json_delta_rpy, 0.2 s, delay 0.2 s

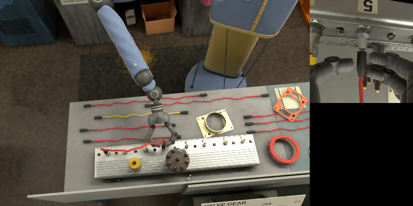R 898 -192 126, 75 44 -50, -50 87 0, 23, tips 0 -24 158, 15 22 160, -15 22 160. Base. Camera 1197 -88 1350, -38 -17 -91, -34 94 -3

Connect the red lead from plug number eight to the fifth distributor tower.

{"arm": {"position": {"x": -0.3, "y": -2.1, "z": -0.8}, "rotation": {"roll": -7.7, "pitch": 8.2, "yaw": -2.7}}}
